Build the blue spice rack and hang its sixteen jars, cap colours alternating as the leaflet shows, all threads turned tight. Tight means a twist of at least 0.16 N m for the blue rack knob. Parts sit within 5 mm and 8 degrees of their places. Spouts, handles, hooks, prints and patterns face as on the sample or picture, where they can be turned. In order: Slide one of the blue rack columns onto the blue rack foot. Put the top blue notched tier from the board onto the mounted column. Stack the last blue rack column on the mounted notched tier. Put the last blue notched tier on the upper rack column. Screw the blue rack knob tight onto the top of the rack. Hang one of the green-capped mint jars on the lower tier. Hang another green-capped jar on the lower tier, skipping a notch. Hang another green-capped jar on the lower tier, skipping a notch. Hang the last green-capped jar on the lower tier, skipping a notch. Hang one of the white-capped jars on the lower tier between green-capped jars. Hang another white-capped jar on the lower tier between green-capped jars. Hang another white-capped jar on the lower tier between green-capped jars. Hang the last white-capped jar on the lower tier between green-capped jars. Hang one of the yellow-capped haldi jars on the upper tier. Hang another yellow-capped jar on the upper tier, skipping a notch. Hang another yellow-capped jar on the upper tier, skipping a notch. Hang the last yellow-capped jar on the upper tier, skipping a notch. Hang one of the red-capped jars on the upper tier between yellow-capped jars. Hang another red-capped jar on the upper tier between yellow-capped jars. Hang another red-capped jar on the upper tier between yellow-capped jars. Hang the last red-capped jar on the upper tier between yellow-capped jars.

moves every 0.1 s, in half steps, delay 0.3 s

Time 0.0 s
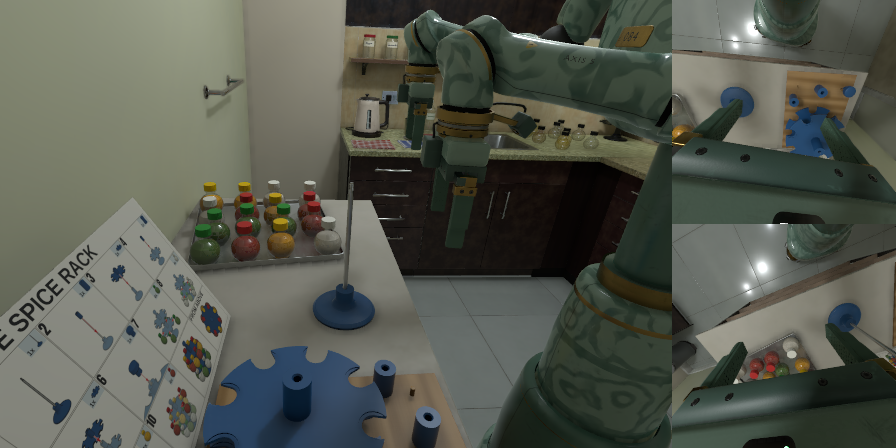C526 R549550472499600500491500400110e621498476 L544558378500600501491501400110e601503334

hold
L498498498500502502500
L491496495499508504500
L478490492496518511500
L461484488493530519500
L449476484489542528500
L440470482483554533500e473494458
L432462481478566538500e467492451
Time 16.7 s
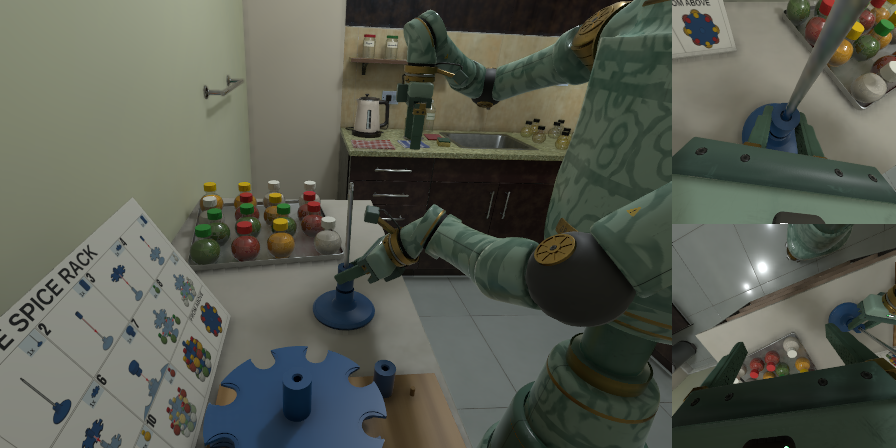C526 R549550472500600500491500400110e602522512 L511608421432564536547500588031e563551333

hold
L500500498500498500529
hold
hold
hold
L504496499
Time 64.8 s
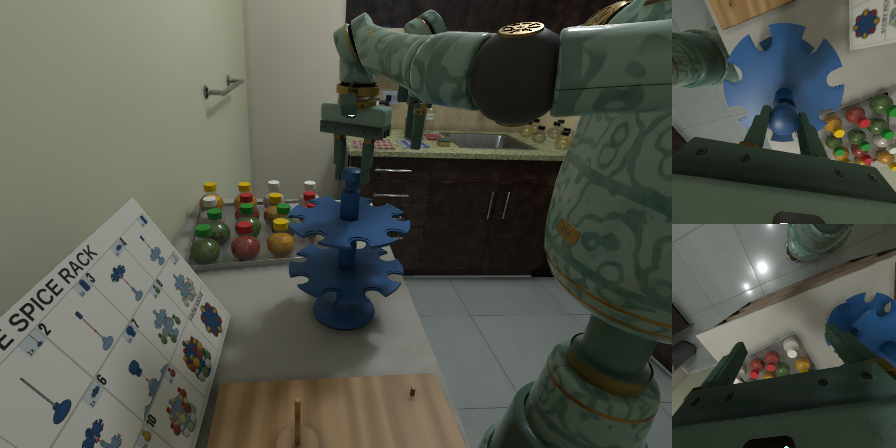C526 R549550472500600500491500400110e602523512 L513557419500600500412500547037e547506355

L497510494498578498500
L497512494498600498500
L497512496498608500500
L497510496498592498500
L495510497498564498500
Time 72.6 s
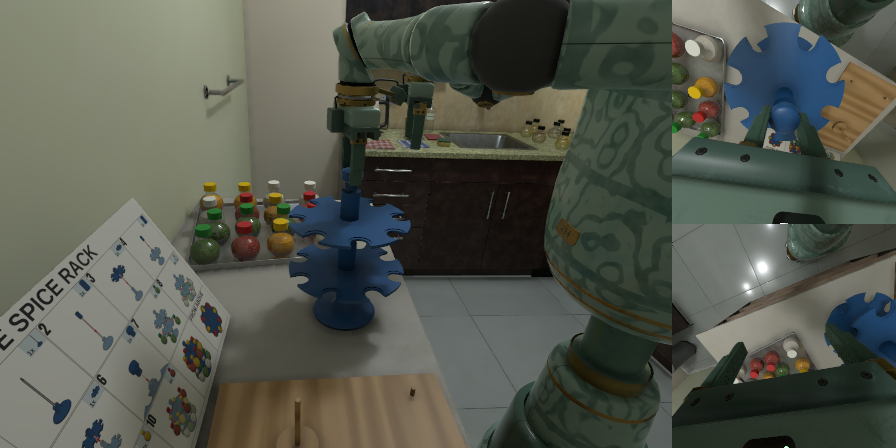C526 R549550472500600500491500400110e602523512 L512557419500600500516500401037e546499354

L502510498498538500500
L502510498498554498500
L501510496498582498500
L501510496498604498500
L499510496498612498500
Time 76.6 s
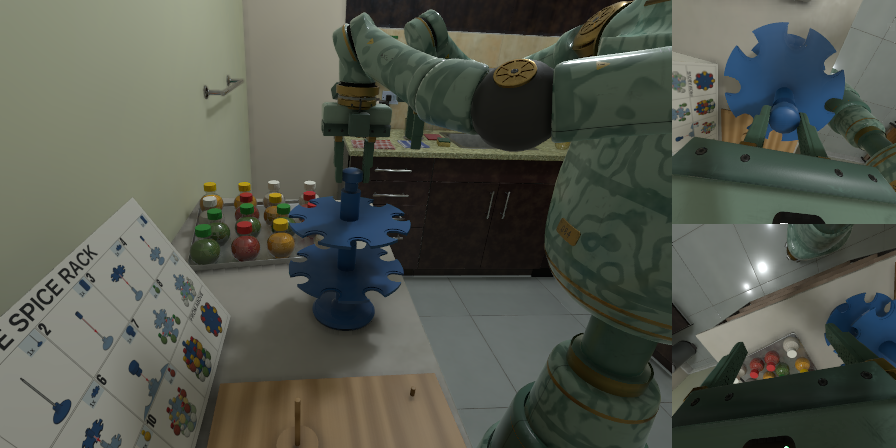C526 R549550472500600500491500400110e602523512 L513557419500600500600500504037e550514358

L498502500500500500513
L498500500
hold
hold
L502498498500498500500
L502498498500484500500
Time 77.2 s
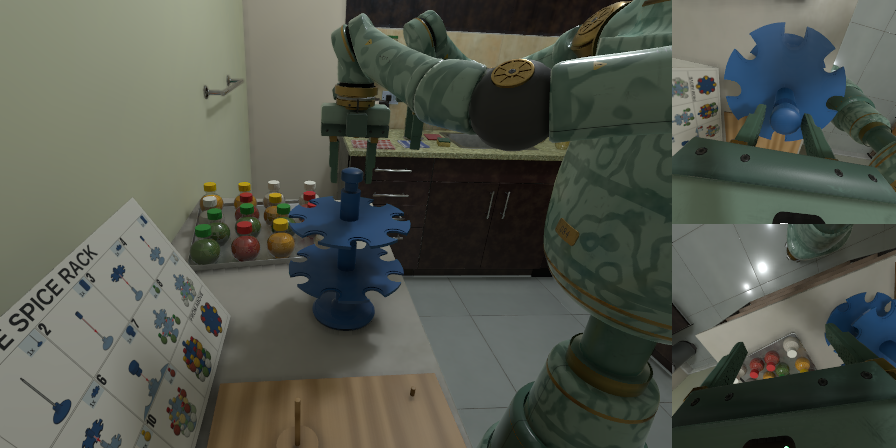C526 R549550472500600500491500400110e602522512 L512557419500600499600500503050e550514358

L500496500500466500500
L500496500500434502500
L502498500500408502500
L502500500500396500500
L500500500500392500500
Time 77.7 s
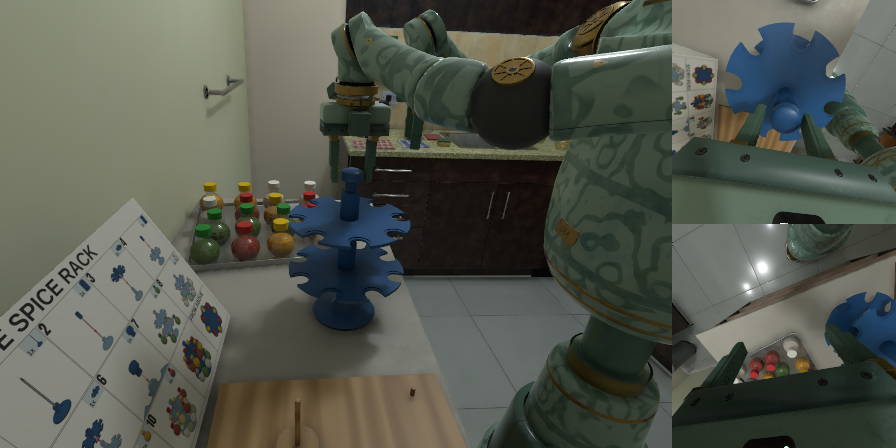C526 R549550472500600500491500400110e602522512 L512557419500600499598500521050e550513358

L500500500500392502500
L500500498500392502500
L502498498500392500500
L502498500500392500500
L502500500500392502500
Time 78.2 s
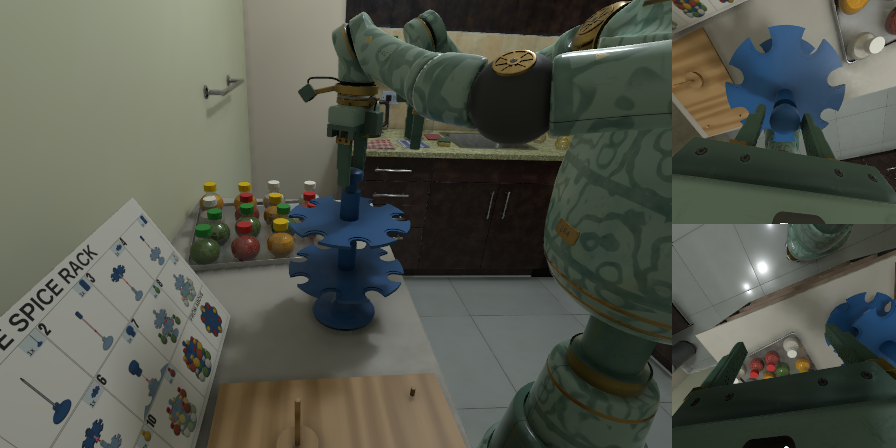C526 R549550472500600500491500400110e602522512 L512557419500600499529501596050e549512357

L500500500500392502500
L500498500500392500500
L500498500500392500500
L502500500500392500500e497486492
L502498498500392502500
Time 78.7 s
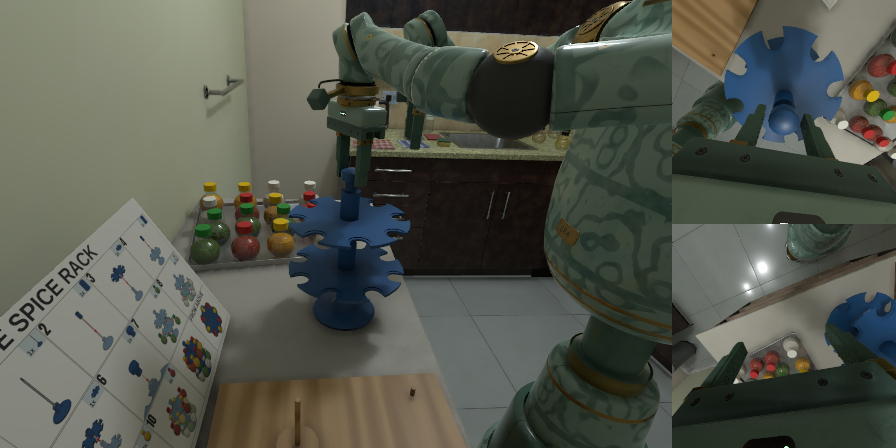C526 R549550472500600500491500400110e602523512 L512557419500600499435501576050e548509356

L502498498500392502500
L500498500502392500500
L500498500502392500500
L500500500500392500500
L502500500500392500500
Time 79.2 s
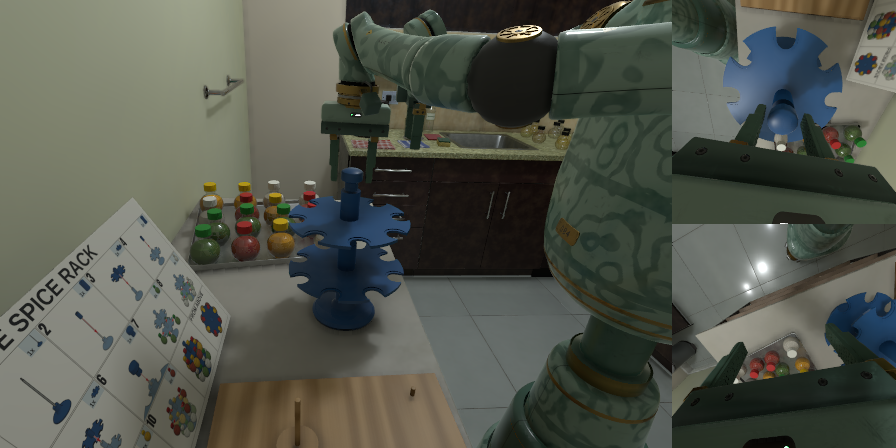C526 R549550472500600500491500400110e602523512 L512557419500600499401500487050e547506355

L502498500500392500500
L502498500500392500500
L500498500500392502500
L500498500500392502500
L502500500500392500500
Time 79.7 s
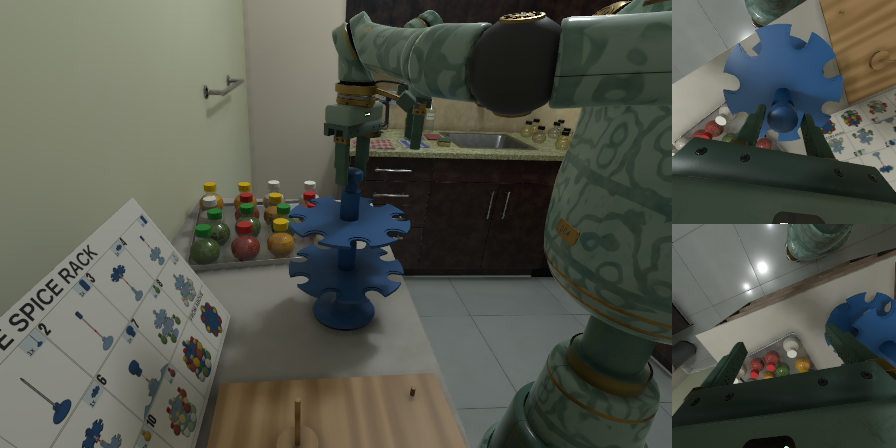C526 R549550472500600500491500400110e602523512 L512557419500600499458499409050e546503355

L502500500502392500500
L500498500502394502500e495478497
L500498498500400500500
L500498498500412500500
L502498500500442500500
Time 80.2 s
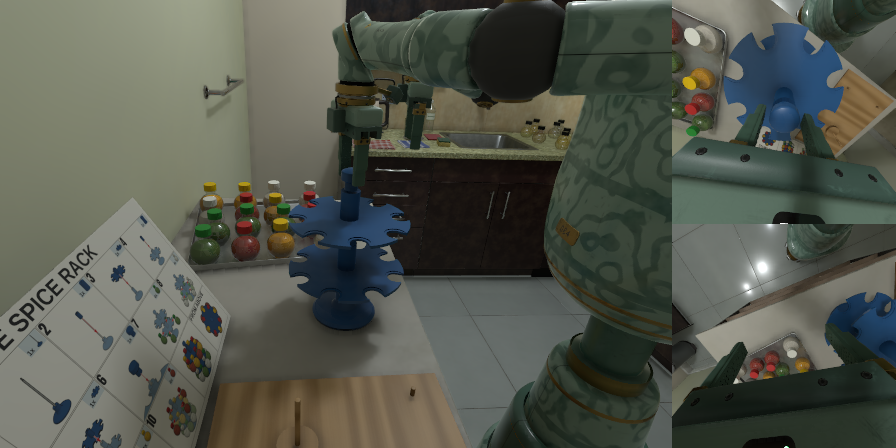C526 R549550472500600500491500400110e602523512 L512557419500600500545500410050e546500355

L502498500500470500460
L502500500500488500460
L502500500500494500460
L500500500500498500490
L500500500500500500490
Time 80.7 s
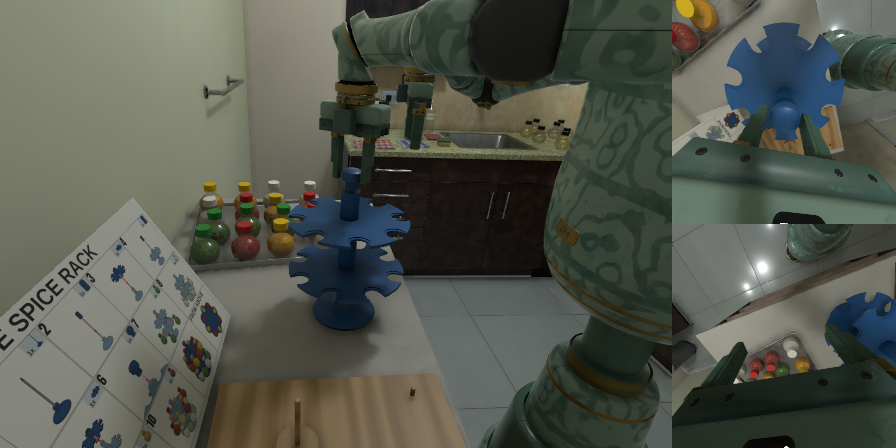C526 R549550472500600500491500400110e602523512 L512557419500600499586499449037e546497355

L500500500500500500490
hold
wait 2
L500502500500526500500
L500506500500568500500
L500508500500600500500
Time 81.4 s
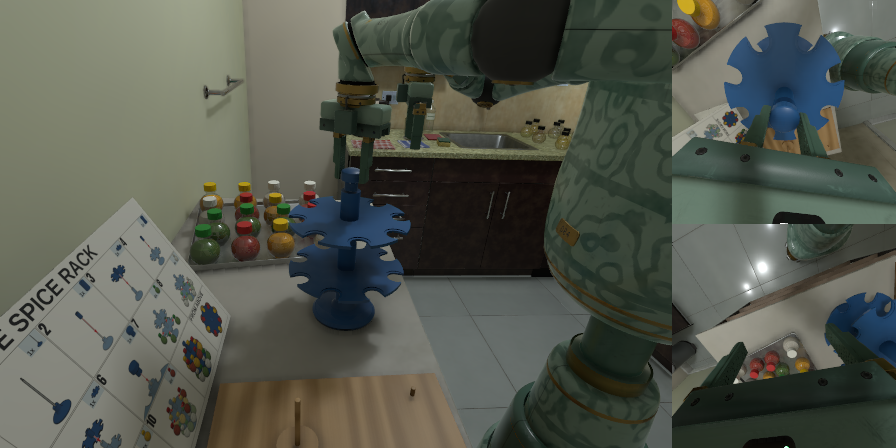C526 R549550472500600500491500400110e602523512 L512557419500600499587500450037e545497355

L500510500500610498500
L500510500500596498500
L500510498500568500500
L500510498500546500500
L502510498498538500500
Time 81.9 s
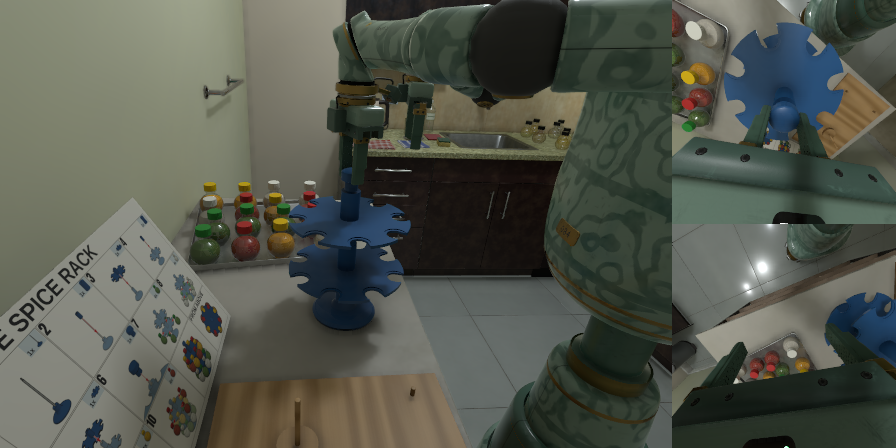C526 R549550472500600500491500400110e602523512 L512557419500600500533500405037e546500354

L502510498498538500500
L500510498500538498500
L502510498498554498500
L502510498498582500500
L501510496498604498500
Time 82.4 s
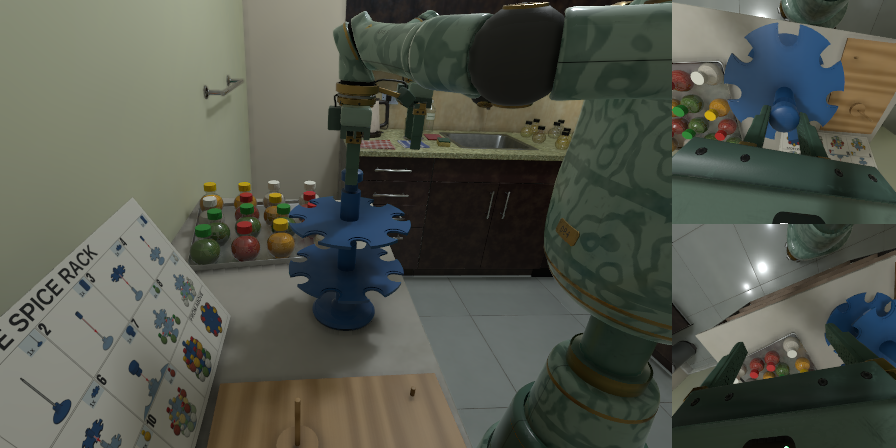C526 R549550472500600500491500400110e602523512 L512557419500600500488500401037e546502354

L501510496498612498500
L501510496498612500500
L499510496498612500500
L499510494498596498500
L499512494498568500500
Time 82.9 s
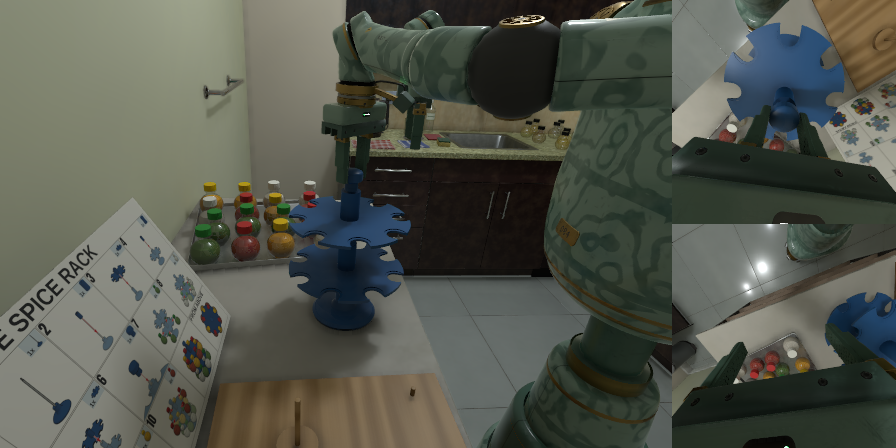C526 R549550472500600500491500400110e602523512 L513557419500600500415500447037e546505355

L499510494498546500500
L497510494498538500500
L497512494498538500500
L497510494498538500500
L497510494498554500500
